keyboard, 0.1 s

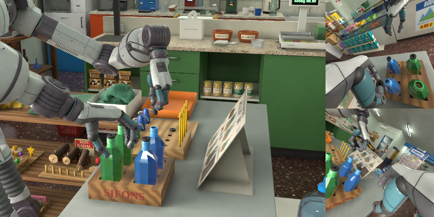R -128 488 1119, 29 95 12, 87 -32 37, 49, tips 22 23 153, 30 93 154, 6 93 154. L -20 472 1432, -9 99 14, -36 -16 92, 9, tips 24 -37 134, 26 -76 136, 9 -55 80. Camera 743, 0 32 95, 100 -1 0

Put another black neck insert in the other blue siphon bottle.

L> a1 f7 s6 x9
